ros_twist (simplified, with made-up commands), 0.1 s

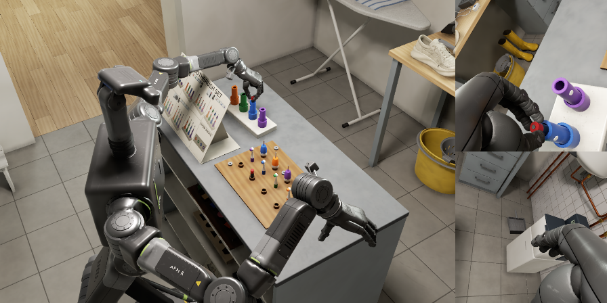R 559 -234 389, 0 0 -100, 100 0 0, 96, tips 15 -12 123, 21 106 124, 4 106 125, -13 107 122, -28 104 102. L 404 707 143, 0 5 -100, -99 15 1, 5, tips 15 -35 124, 23 -56 125, 6 -55 125, -11 -43 56, -22 -42 51. Base. Camera 255 -985 1398, 1 73 -68, 100 -4 -3

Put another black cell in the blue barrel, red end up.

right_twist: {linear: {x: 0.000, y: 0.000, z: 0.000}, angular: {x: 0.00, y: 0.00, z: 0.00}}
right_gripper: {position: 0.096}
right_thumb: {thumb_x: 0.000, thumb_y: 0.000, thumb_z: 0.000}
right_index: {index_x: 0.000, index_y: 0.000, index_z: 0.000}
right_middle: {middle_x: 0.000, middle_y: 0.000, middle_z: 0.000}
right_ring: {ring_x: 0.000, ring_y: 0.000, ring_z: 0.000}
right_little: {little_x: 0.000, little_y: 0.000, little_z: 0.000}
left_twist: {linear: {x: -0.002, y: 0.001, z: -0.031}, angular: {x: 0.00, y: 0.00, z: 0.00}}
left_gripper: {position: 0.000}
left_thumb: {thumb_x: 0.000, thumb_y: 0.000, thumb_z: 0.000}
left_index: {index_x: 0.000, index_y: 0.000, index_z: 0.000}
left_middle: {middle_x: 0.000, middle_y: 0.000, middle_z: 0.000}
left_ring: {ring_x: 0.000, ring_y: 0.000, ring_z: 0.000}
left_little: {little_x: 0.000, little_y: 0.000, little_z: 0.000}
cmd_vel: {linear: {x: 0.000, y: 0.000}, angular: {z: 0.00}}
